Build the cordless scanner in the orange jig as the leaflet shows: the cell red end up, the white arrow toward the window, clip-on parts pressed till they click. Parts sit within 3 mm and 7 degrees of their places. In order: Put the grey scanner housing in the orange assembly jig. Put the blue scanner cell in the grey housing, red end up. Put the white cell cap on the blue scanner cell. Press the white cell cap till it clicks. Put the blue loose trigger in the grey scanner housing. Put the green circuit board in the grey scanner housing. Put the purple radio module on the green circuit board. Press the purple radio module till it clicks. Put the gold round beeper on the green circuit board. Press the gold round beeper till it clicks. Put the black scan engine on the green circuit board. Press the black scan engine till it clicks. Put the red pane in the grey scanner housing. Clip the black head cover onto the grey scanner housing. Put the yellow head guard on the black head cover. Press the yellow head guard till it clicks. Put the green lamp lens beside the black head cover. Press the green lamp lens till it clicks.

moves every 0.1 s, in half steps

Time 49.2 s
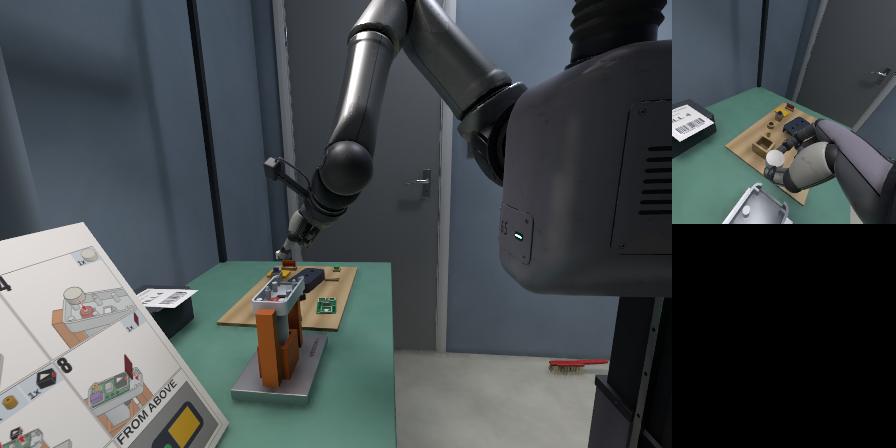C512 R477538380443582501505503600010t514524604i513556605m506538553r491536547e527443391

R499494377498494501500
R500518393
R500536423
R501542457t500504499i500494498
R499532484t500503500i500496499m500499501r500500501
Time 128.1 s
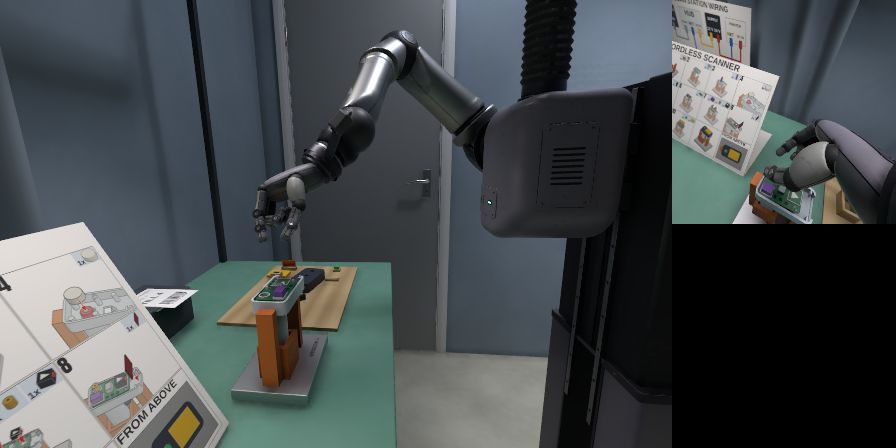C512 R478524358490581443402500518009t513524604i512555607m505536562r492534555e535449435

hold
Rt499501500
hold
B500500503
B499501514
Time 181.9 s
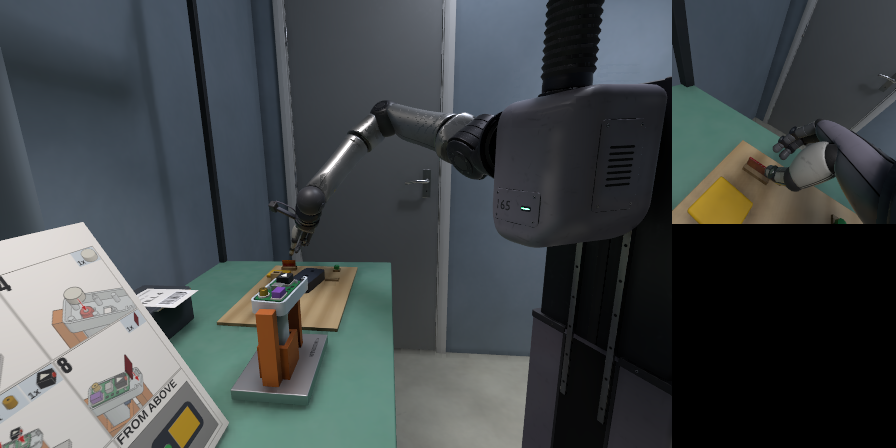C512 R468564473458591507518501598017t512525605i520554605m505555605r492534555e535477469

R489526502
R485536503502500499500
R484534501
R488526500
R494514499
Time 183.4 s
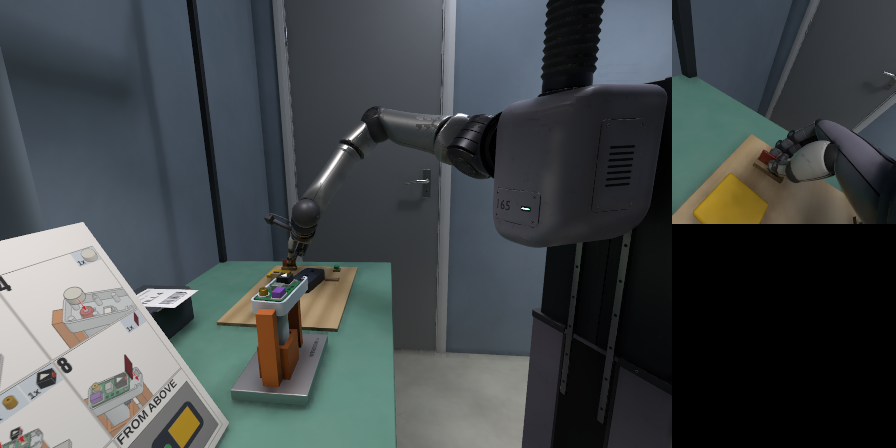C512 R465572474459591508518500598000t512533605i520546606m505546605r492534555e529481466

Rt500503499i500499500m500499500
Rt501507497i499498498m500499498r500500499
Rt501511495i498496497m499497497r500500497
Rt501512495i498495497m499496497
Ri499495498
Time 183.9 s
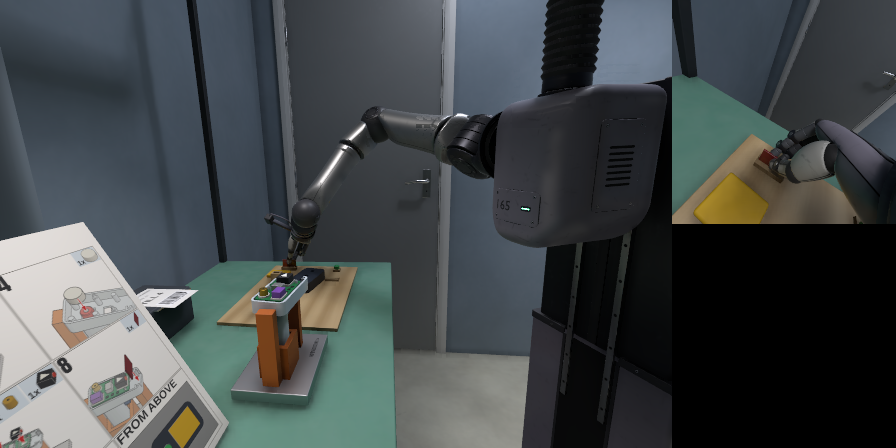C512 R464572474459591508518500598000t512534604i519545605m505545604r492534553e529481466

Rr500500498
R500492500r500500498
R500484500r500500498
R502468499
R502450496r500500498
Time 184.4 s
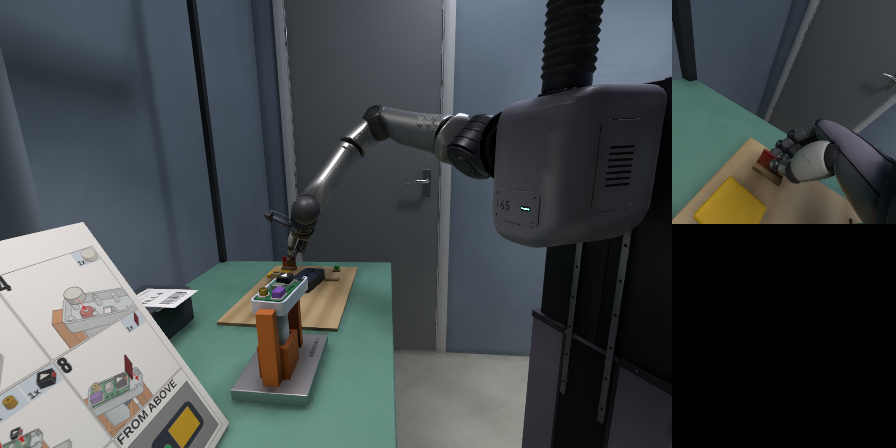C512 R464569474459591508518500598000t512535604i520546605m505545604r492534550e530480467

R502420489e537472517
R503394479
R508382457m500495498r500501498
R511388433503500501500
R515410405504498500500
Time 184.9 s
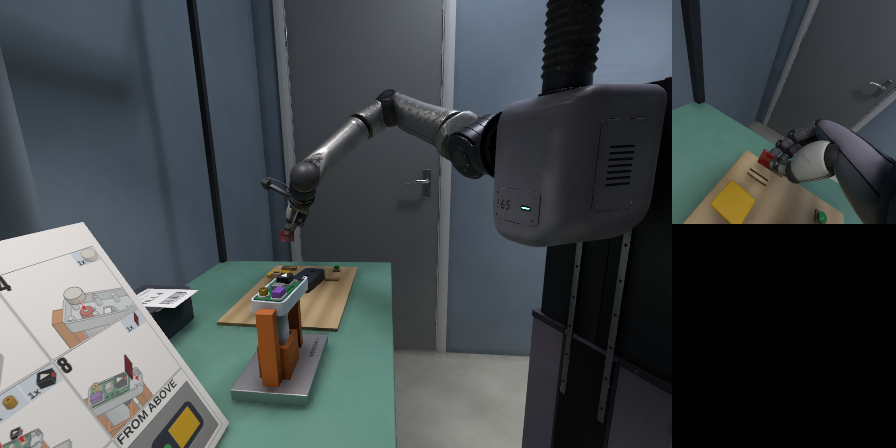C512 R466547467458591508518500598000t512535604i520546605m505545605r492535547e537471469

R518434384
R519456371504498500500
R520470365504500500500
R521478363504500500500
R521480360503500498500
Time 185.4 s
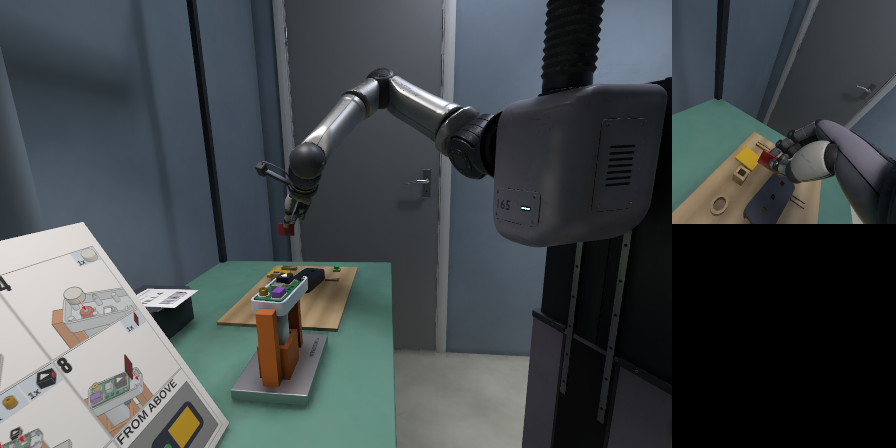C512 R470538439458590511517496598000t512535604i520546605m505545605r492535547e530461457

R521482360503498498500
R521480360
R521480360504498500500
R521480360
R522482362504500500500
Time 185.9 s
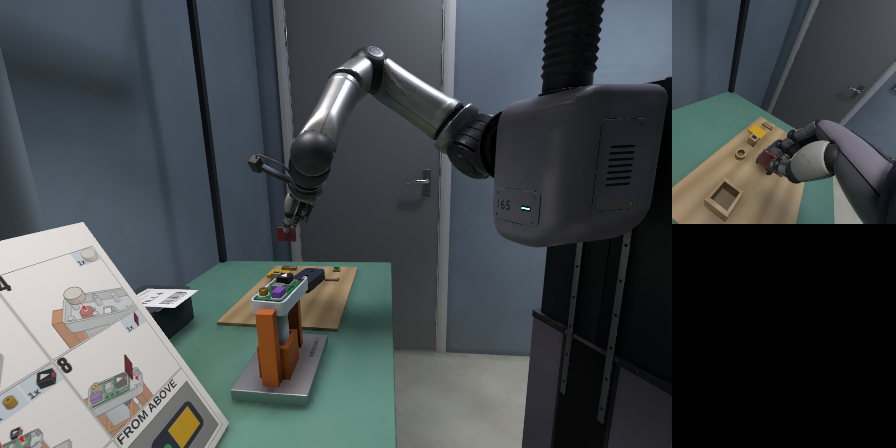C512 R475534410459590514516493598000t512535604i520546605m505545605r492535547e520456435

R522480362
R522480362503498501500
R522484364503498501500t501509497i498494498r500501499
R520504380
R519526400502500499500
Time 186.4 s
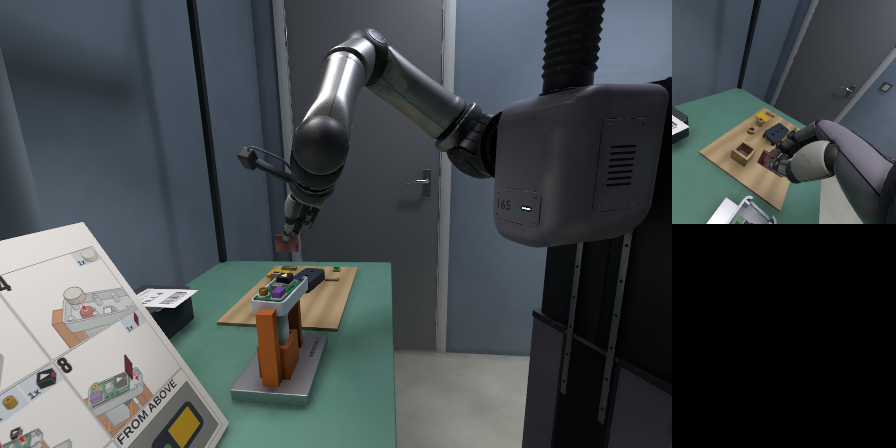C512 R479532382459590516516490598000t512534604i519545605m505545605r492536546e516456411

R511538436502500499500
R505538468
R502526492
hold
hold
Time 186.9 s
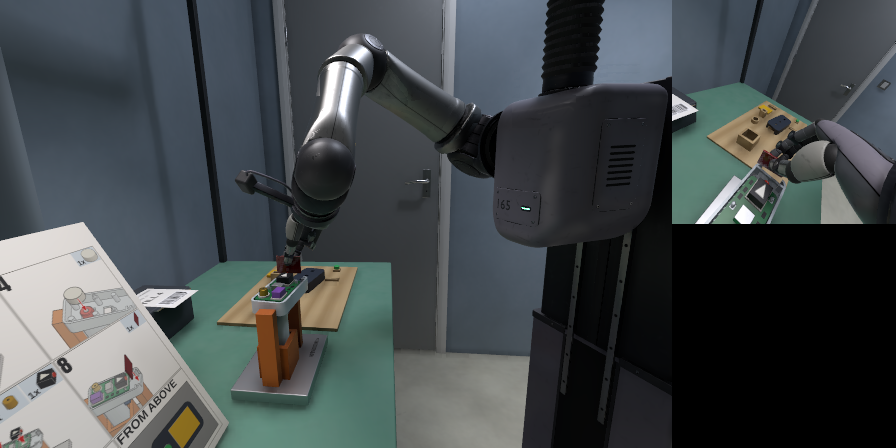C512 R480538376459590516516489598000t512534604i519545605m505545604r492536546e513461403

hold
hold
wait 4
R502498496498504501500
R503498493497510499500
R505500492497514499500
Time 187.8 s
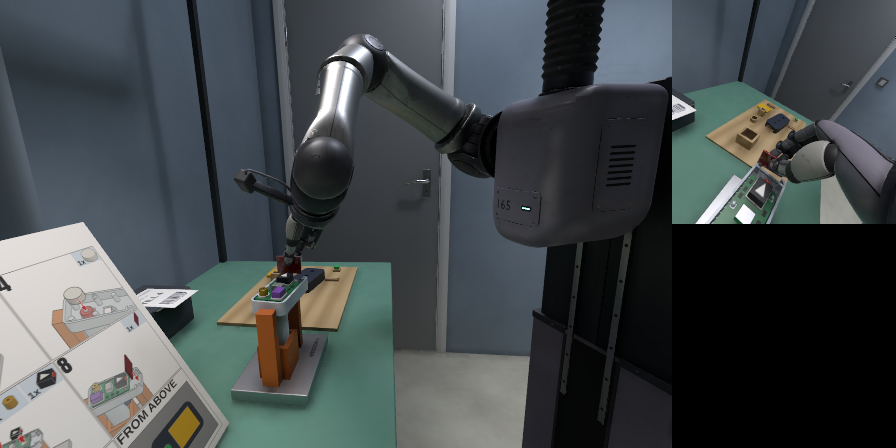C512 R480538376460590517519490598000t512534604i519545605m505545604r492536546e513461403

R506500494497516499500
R505500497497516499500
R505500497497514499500
R503500498497510499500
hold
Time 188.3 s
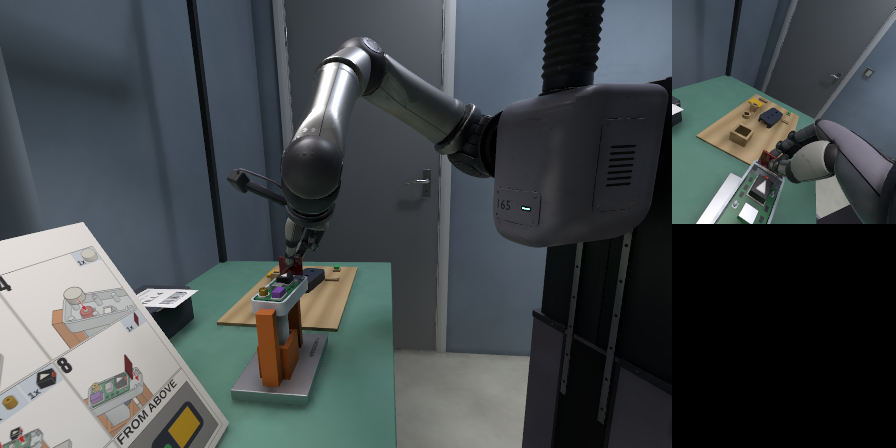C512 R481538375462591519529492595000t512534604i519545605m505545604r492536546e512462402

R502502499
R502504499
hold
R502502499
hold
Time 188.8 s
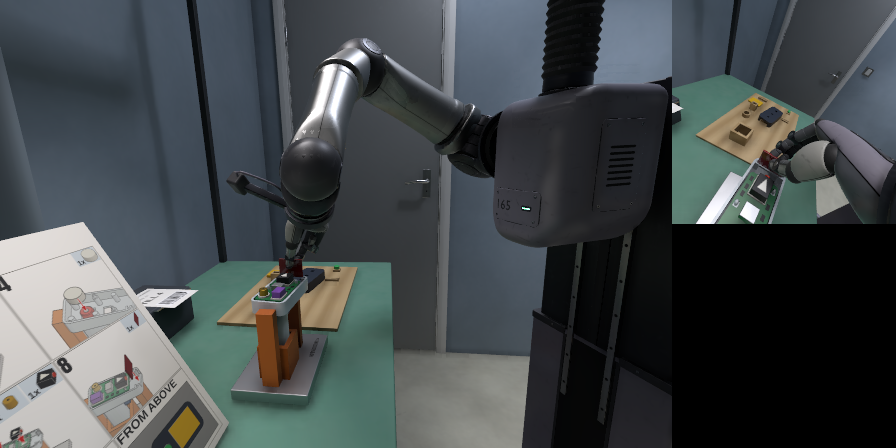C512 R481539375462591519529492595000t512534604i519545605m505545604r492536546e512463402

Rt500510496i500496498m500496498
hold
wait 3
R503500501
hold
hold
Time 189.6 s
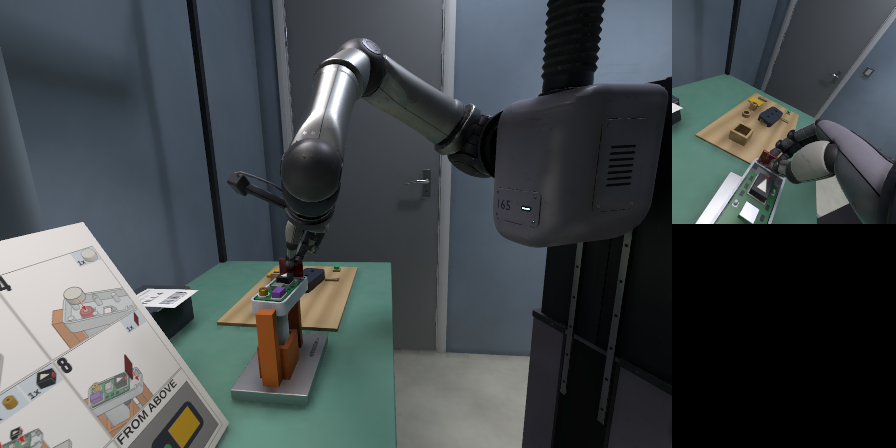C512 R481539375462591519529492595000t512534604i520545605m505545605r492536546e512463402

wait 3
R503500501
hold
R502500503
R502500503t501510497m499495498
R503500505
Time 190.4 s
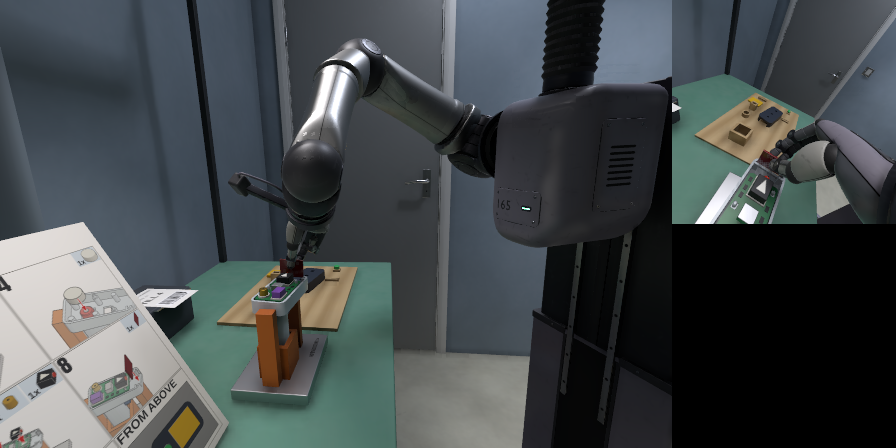C512 R481540376462591519529492595000t512534604i520545605m505545605r492536546e512463402

hold
R503498505
R504500502
R503502501
R501504497
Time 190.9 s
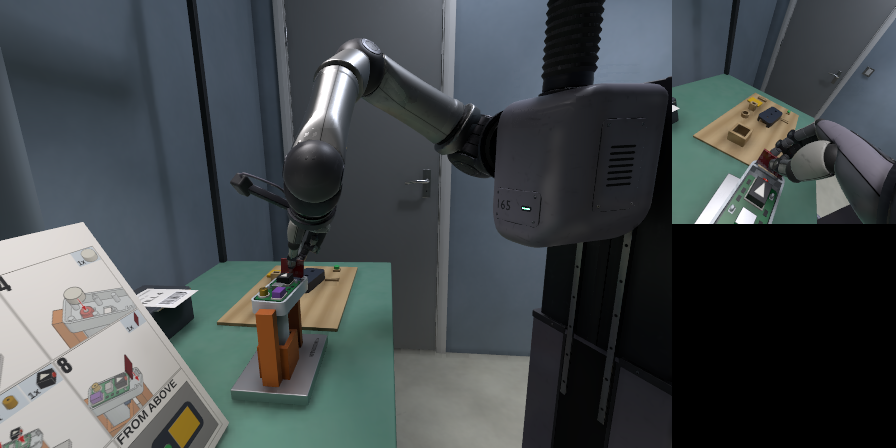C512 R482540376462591519529492595000t512534604i520546605m505545605r492536546e512462403

R500506496
R500508496
R500510496
R500510496
R499512498
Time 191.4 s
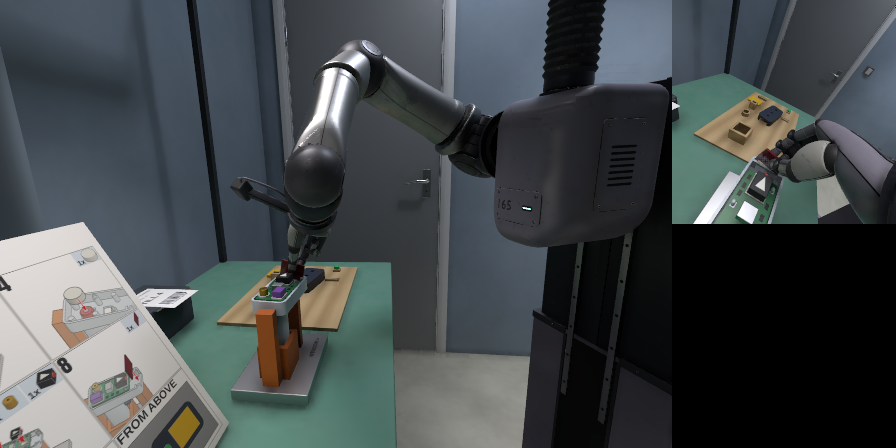C512 R482541375462591519529492595000t512534604i520545604m505545605r492536546e512463401

R499510498
R500510500
hold
R500506500
R500500500
hold
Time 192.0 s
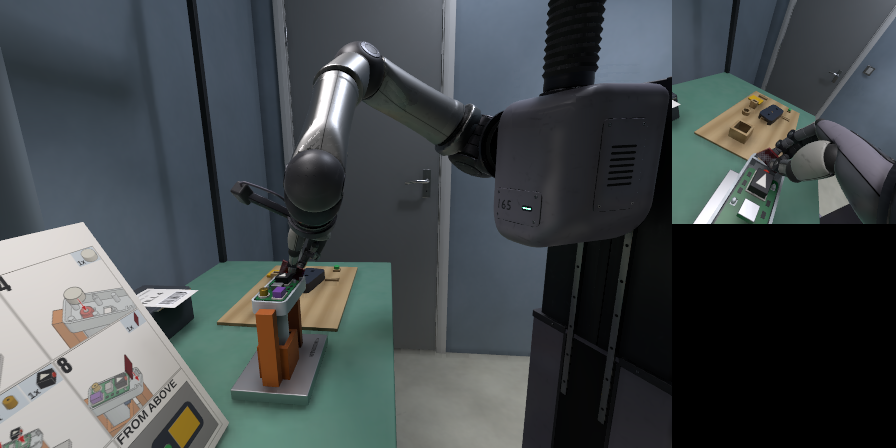C512 R482542375462591519529492595000t512535604i520545604m505545605r492536546e511464401

hold
hold
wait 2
R500492500
R500486500
R499480498
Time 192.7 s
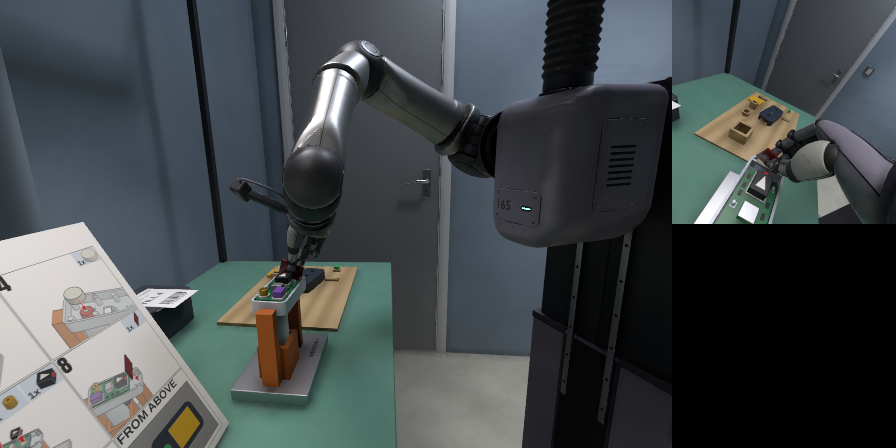C512 R481541376462591519529492595000t512534604i520545605m505545605r492536546e512463402

R499478498501502502500
hold
R502490499
R503496501500500500500
hold
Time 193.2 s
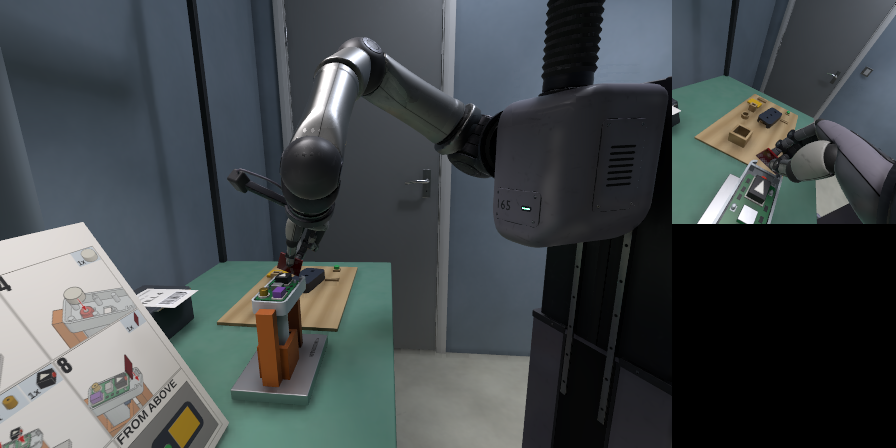C512 R481538375462590519530492595000t512535604i520545605m505545605r492536546e512462402

hold
hold
hold
Rt502510496m500494497
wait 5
R499498498497498495500
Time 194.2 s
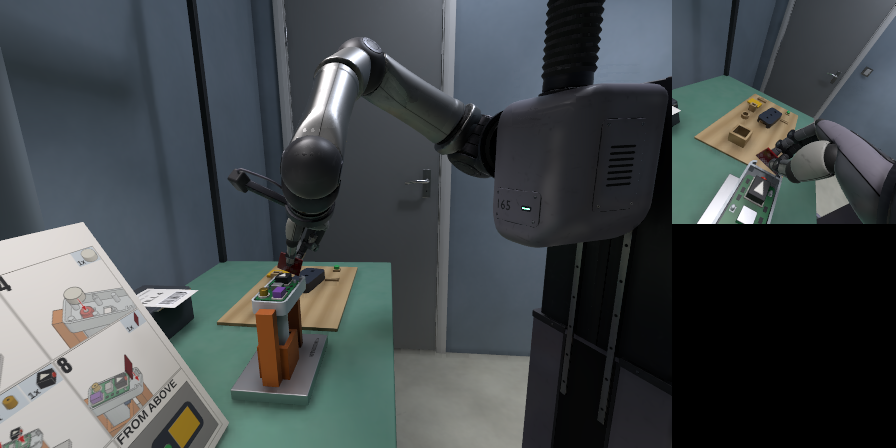C512 R481538376462590519530492595000t512534604i520545605m505545605r492536546e512462402

R498498497492494488500
R496498498489494483500
R497498499486494483500
R497498499486494483500
R497496499486492483500
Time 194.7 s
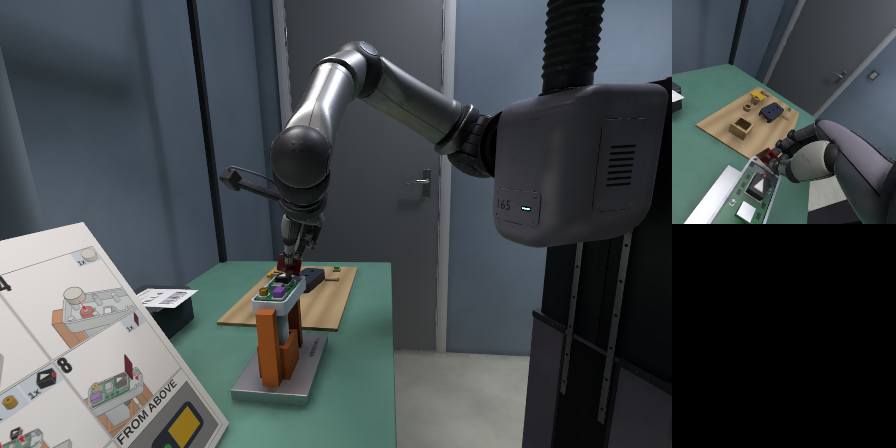C512 R481538375471595511525496597000t512534604i520545605m505545605r492536546e512462406

R496496500488492482500
R497498502488492482500
R497498502488494482500
R498498501487494484500
R500498500492496488500
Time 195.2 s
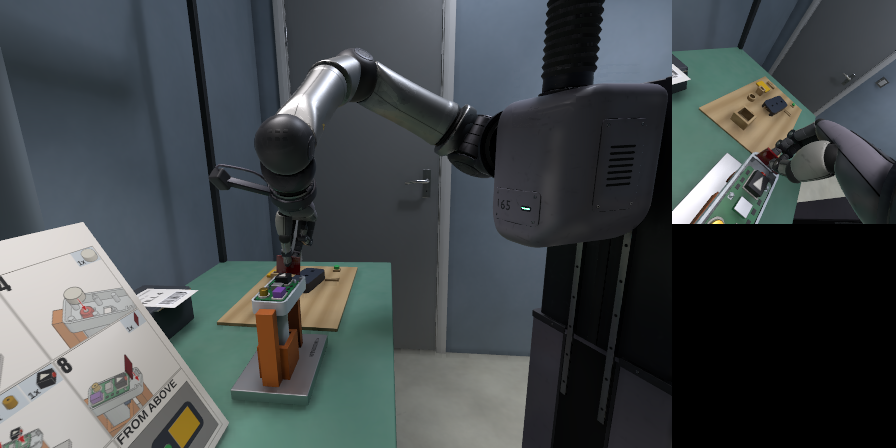C512 R480538375484599501520502598000t512534604i520545605m505545605r492536546e511463412

hold
R502502499
hold
R502504499
hold
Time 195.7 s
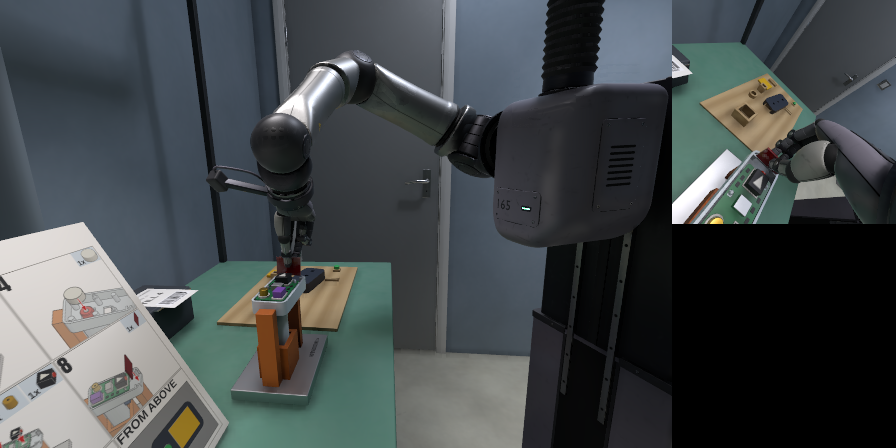C512 R480539375487599499519503598000t512534604i520545605m505545605r492536546e510464413

hold
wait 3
R500500500
R501500502
hold
R504500502
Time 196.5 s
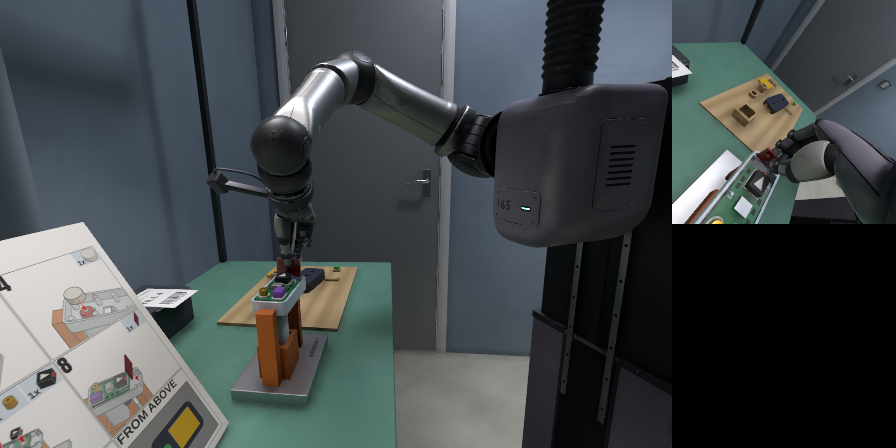C512 R480539376487599499519503598000t512534604i520545605m505545605r492536546e510464413

R502498503
R503498505
hold
R504500502
R503502501i499496499m500493496
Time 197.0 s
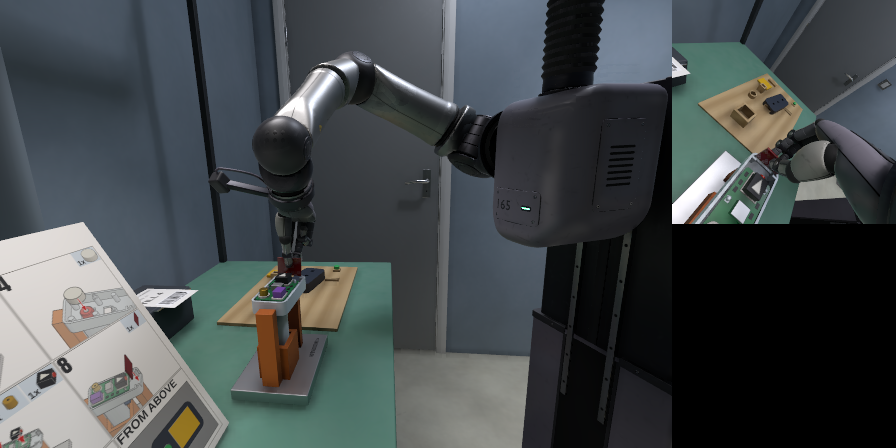C512 R480539377487599499519503598000t512534604i520545605m505545605r492536546e510464414

R502504499
R502504496
R501506494
R501508494
R501508494
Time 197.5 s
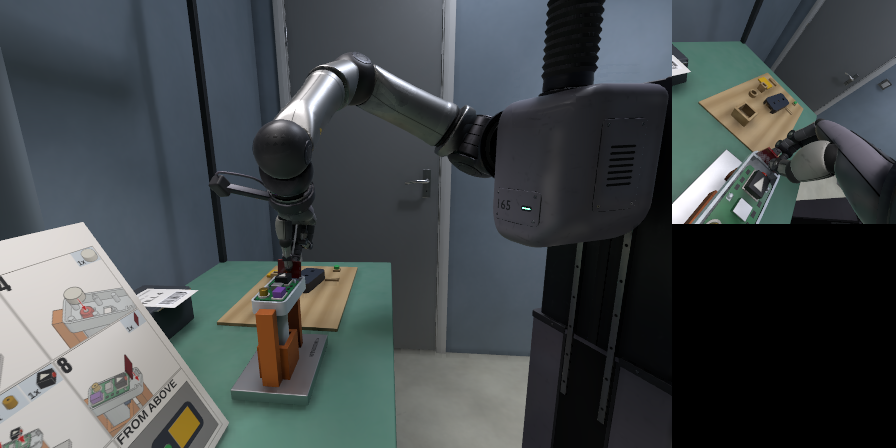C512 R480540376487599499519503598000t513534604i520545605m506545604r492536546e510465413

R500510496
R500510496
R499512498
hold
R500506500
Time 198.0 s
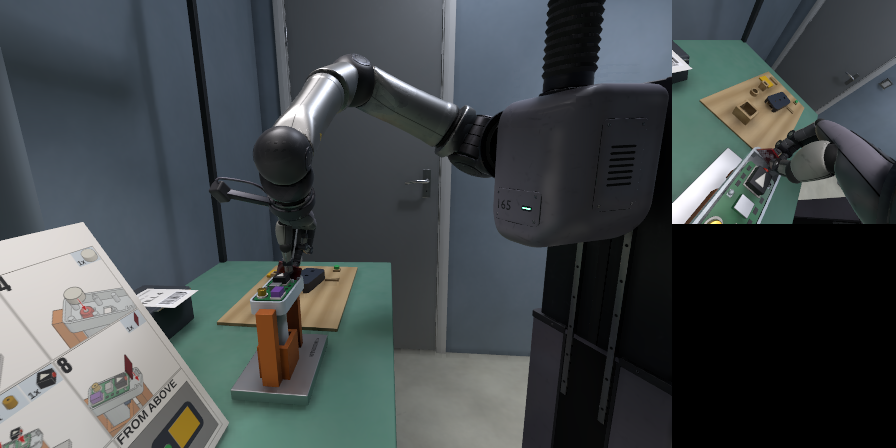C512 R480542376487599499519503598000t512534604i520545605m506545604r492536546e509465412

hold
hold
hold
R499498498
R499492498
R500482500
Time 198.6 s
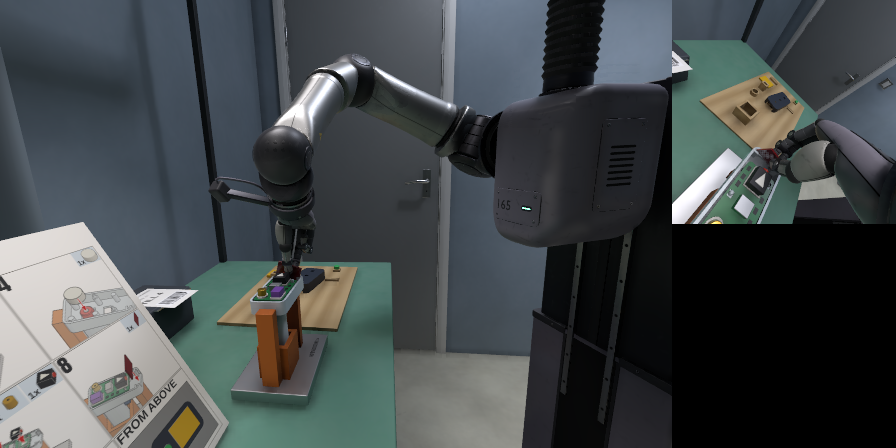C512 R480542376487599499519503598000t512534604i520545605m506545604r492536546e509465412

R502476499
R502476499
R503482498
R502488499
hold
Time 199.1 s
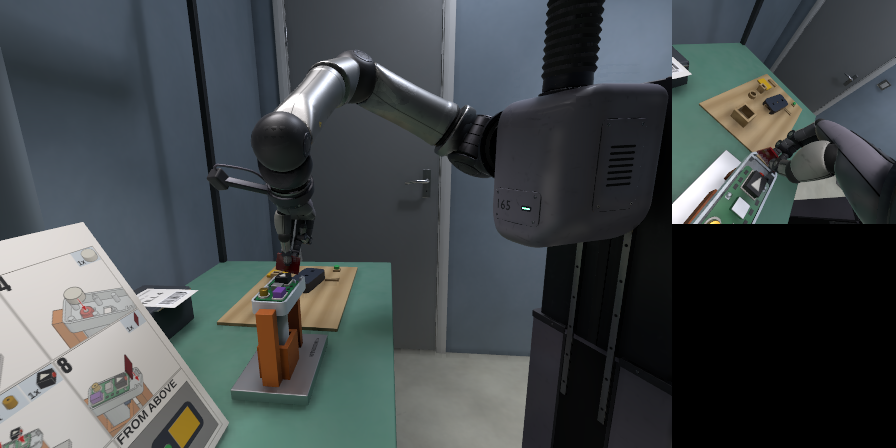C512 R480538376487599499519503598000t513534604i520545605m506545604r492536546e510464413

hold
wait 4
R501498497497500492500
R500500496496498486500
R497500495492498481500
R498500497494496480500
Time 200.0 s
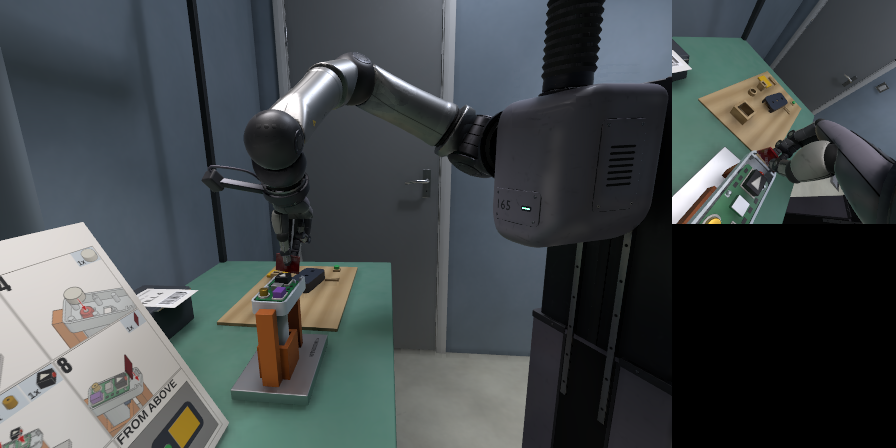C512 R480538375493600497519504598000t513534604i520545605m506545604r492536546e510465413

R498500497494496480500
R499500498494496480500
hold
R500502500
R502504499
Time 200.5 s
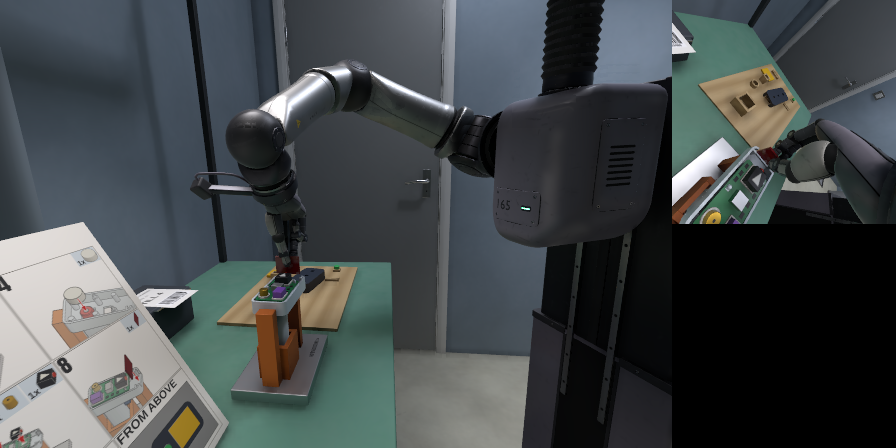C512 R479538375505600493517506598000t513534604i520545605m506545604r492536546e508467414

R502506499m498495497
hold
R502502499
hold
R502500499
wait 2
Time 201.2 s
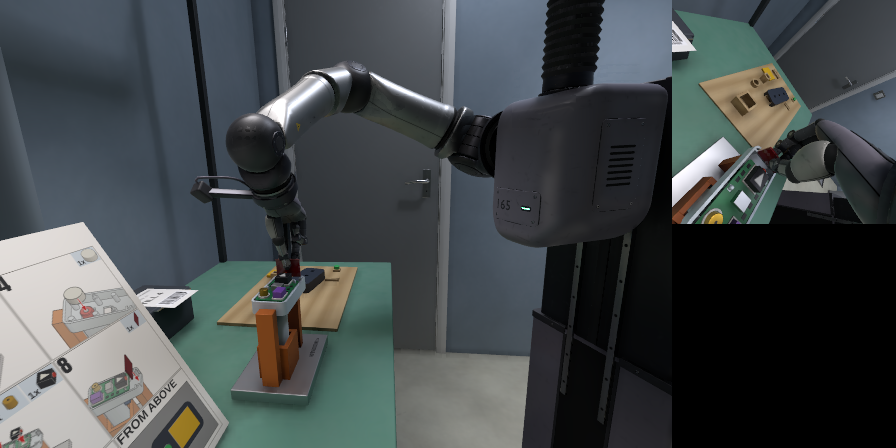C512 R479539375505600494517505598000t513534604i520545605m504545604r492536546e508468414

hold
R502500499
R503500501
R504500502
hold
R502498503
R502498503
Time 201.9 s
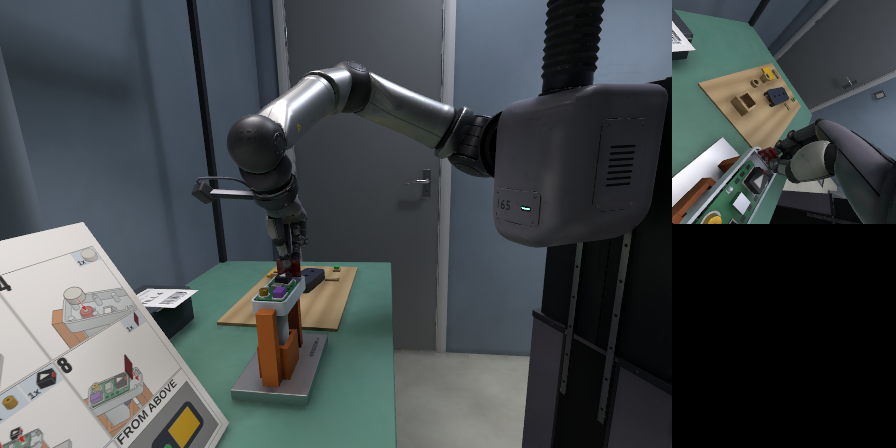C512 R479540375505600493517506598000t513534604i520545605m504545604r492536546e508468414

R503498505
R502500503
R503502501
Rt500510496i499495498m500496498
R501504494
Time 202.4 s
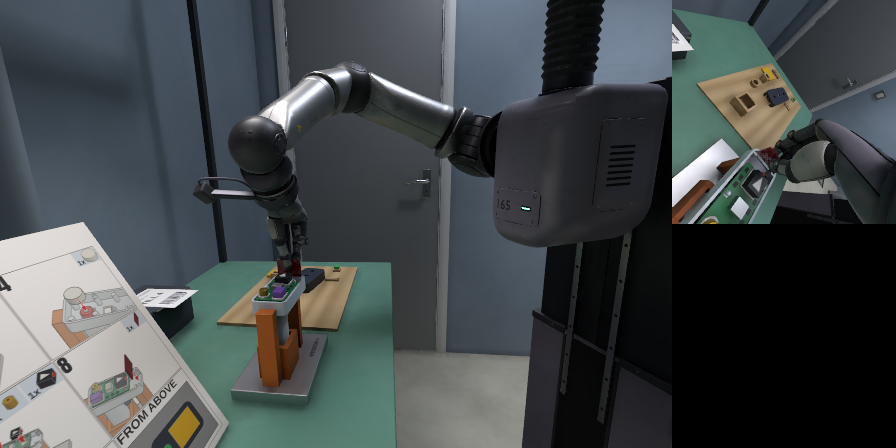C512 R480540376505600493517506598000t512534604i520545605m505545604r492536546e508468415

R501506494
R501508494
R502508496
R502508496
R502508496
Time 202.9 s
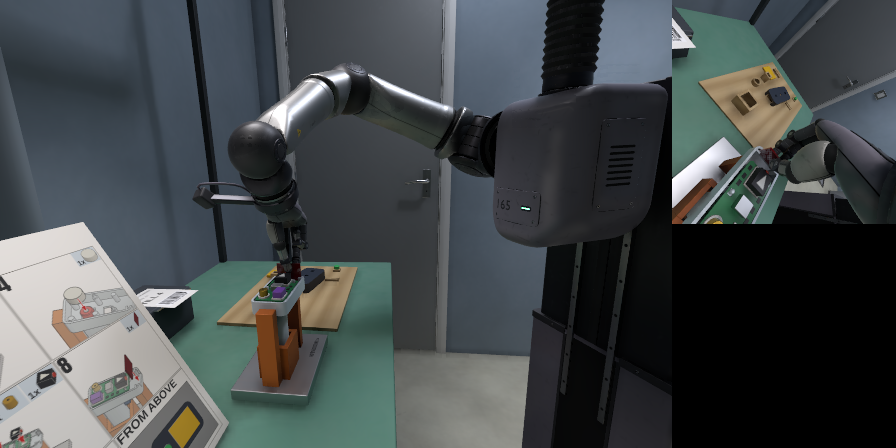C512 R479542376505600494517505598000t512535604i520546605m505545604r492536546e508469414

R502508496
R501506497
R501504497
hold
hold
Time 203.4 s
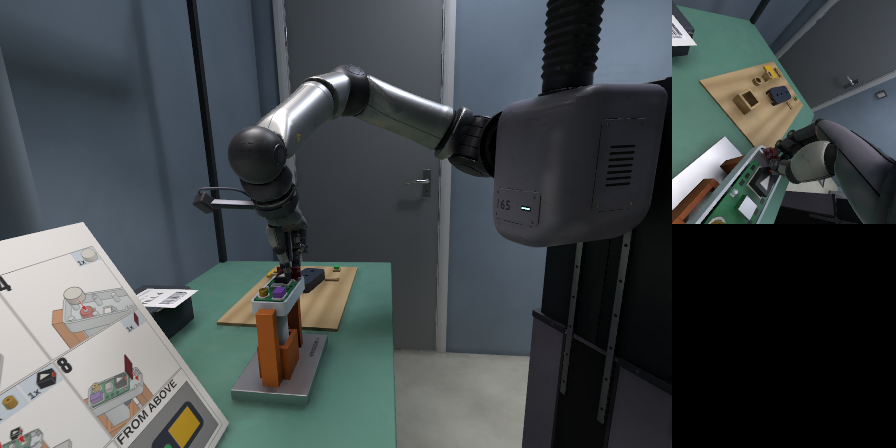C512 R479543376505600494517505598000t512535604i520546605m505546604r492536546e507469414

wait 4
R503498498t500504499i499497499m500497499
R503498501t500499500i500499500m500499500
Rt500499500i500502500m500502500
Rt500498500i500502500m500502500
R502496499
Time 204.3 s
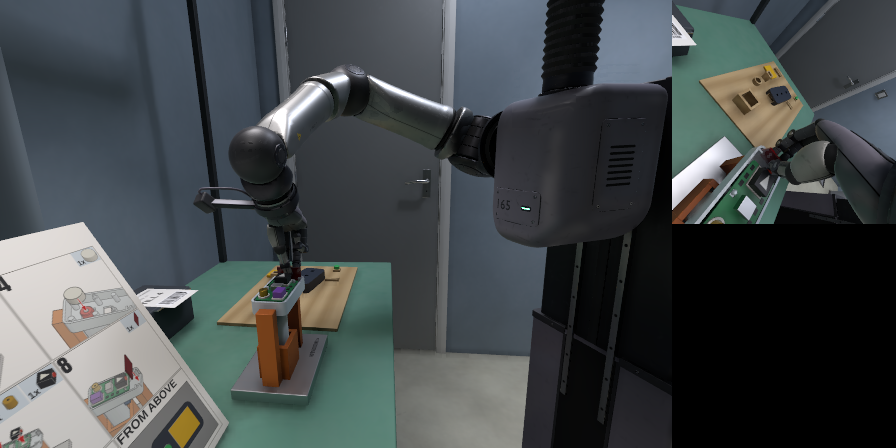C512 R479543376505600493517506598002t512533604i520547605m505547605r492536546e508469414

R502490499
R503476501t500499500i500501500r500499503
R502466503500504500500t500498500m500501500r500498505
R504464517502516503500t501498500r500498506
R502470532504530507500r500499505
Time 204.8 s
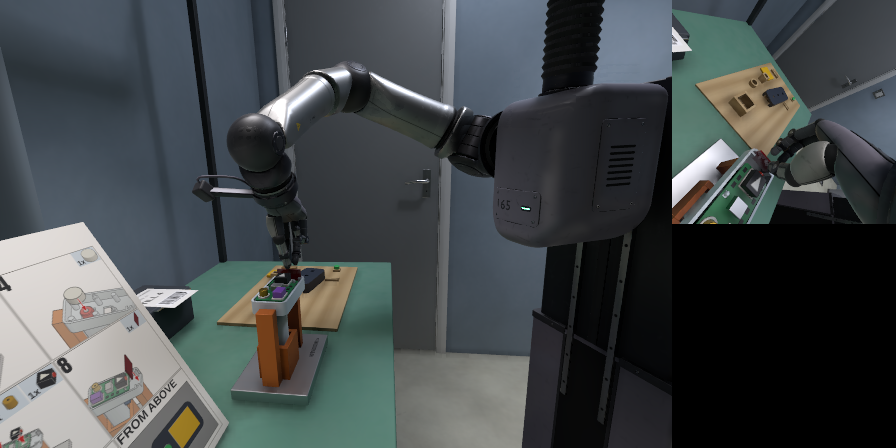C512 R479538377505600493520506598005t512531604i520549605m505548605r492534551e509467415

R502484547504540509500r500500504
R500496552505544511500
R500504552507546510500
R502506551508546509500r500500501
R502506551508546509500
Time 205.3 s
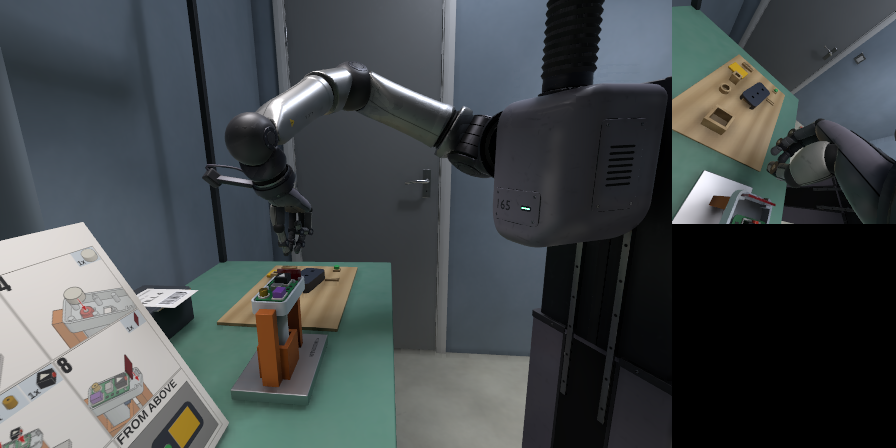C512 R479537387496600497549504587006t513530604i520549605m505549605r492534555e510466423

R502506551509544511500
R500508552509544511500
R499508550510544508500
R499508550510546508500
R498506549512546507500
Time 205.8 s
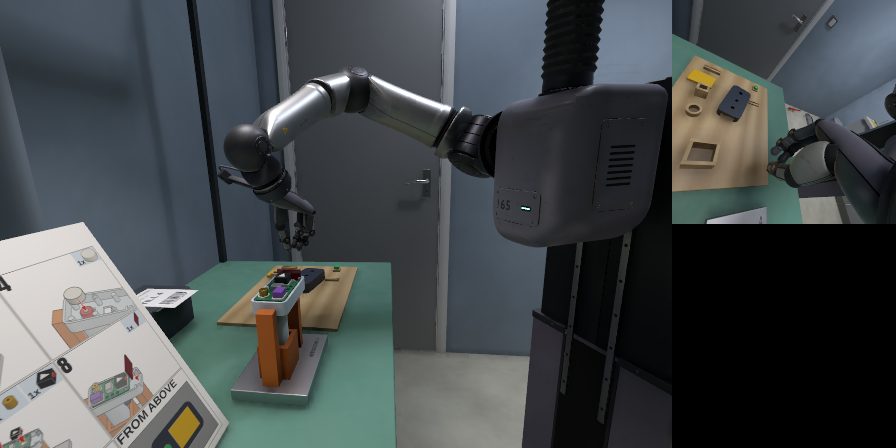C512 R478539399490599507575503566006t513530604i520549605m505549605r492534555e511466429

R498506549512546507500
R501506549512546504500
R501506549512544504500
R499506550512544504500
R499506550512544504500
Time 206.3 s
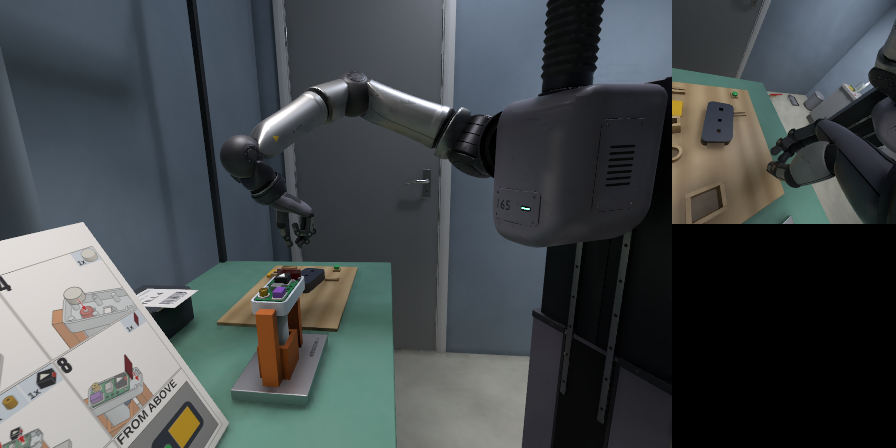C512 R478541411490598519593502537006t513530604i520549605m505549605r492534555e512468434

R498506549513544501500
R498508549513546501500
R498510549513546501500
R498512552513546501500
R499516553513544499500
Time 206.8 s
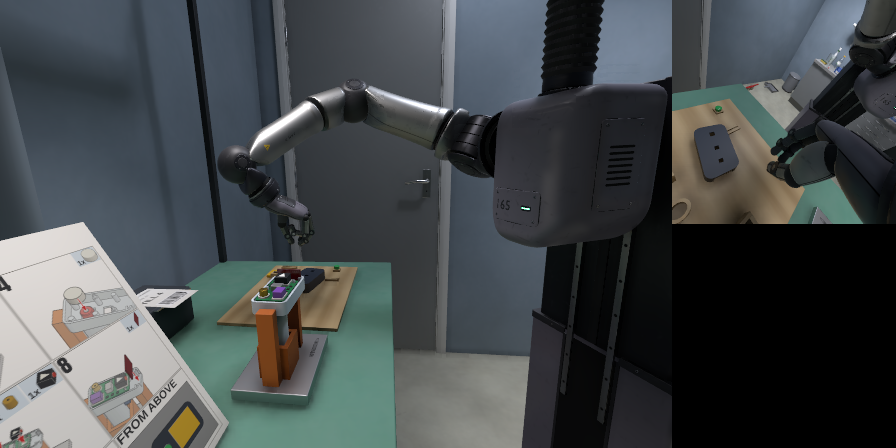C512 R477543422497595530600501504006t513530604i520549605m505549605r492534555e512471439

R499522553512544497500
R499530553512544497500
R498546556512544497500
R499560558512542497500
R503580553509536496500
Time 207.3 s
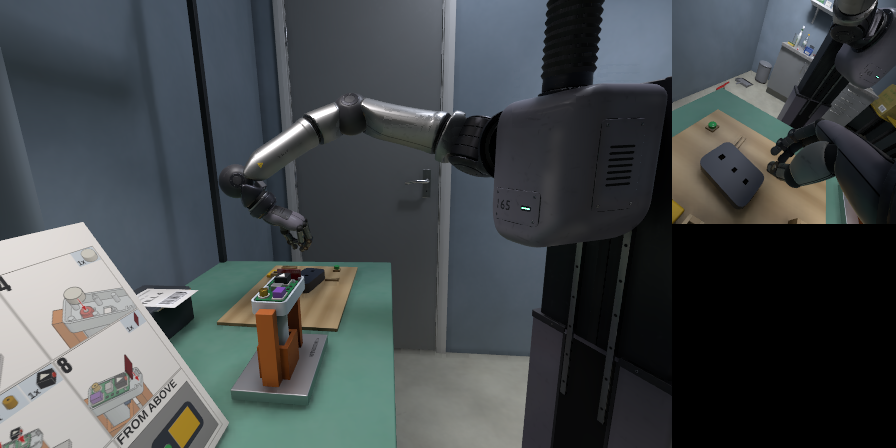C512 R477551435511592537596500472006t513530604i520549605m505549605r492534555e510478442

R504588543508526497500
R506578527
R504556514
R505530504
hold
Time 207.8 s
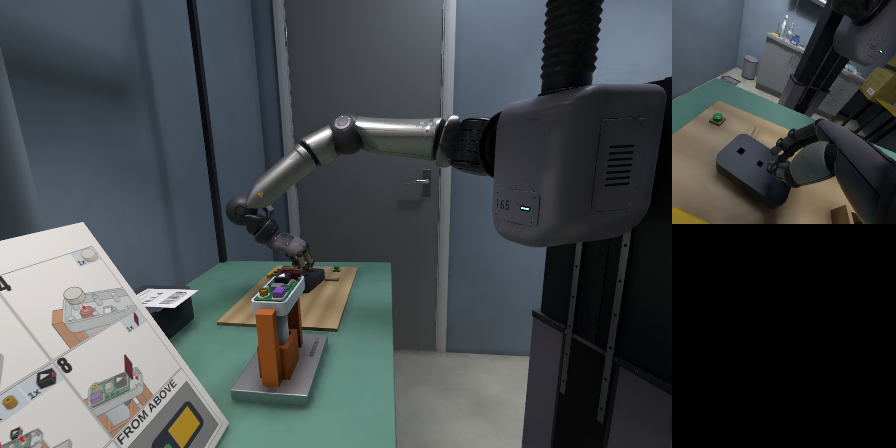C512 R478566441517591539592500461006t513530604i520549605m505549605r492534555e508488442

hold
hold
hold
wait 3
R504504502t500491500i499509500m500509500
R506512506500502500500t500482500i500517500m500518500
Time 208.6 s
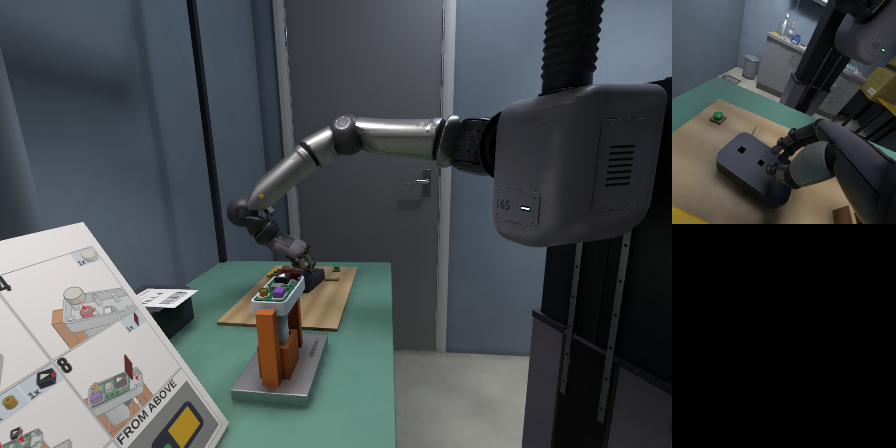C512 R478567441517591539592500461015t513526604i520553605m505554605r492534555e508488442

R510526512t500476500i500524500m500523500
R511536517t500473500i500526500m500526500
R511534517t500480500i500520500m500520500
R508526512t500488500
R506514506
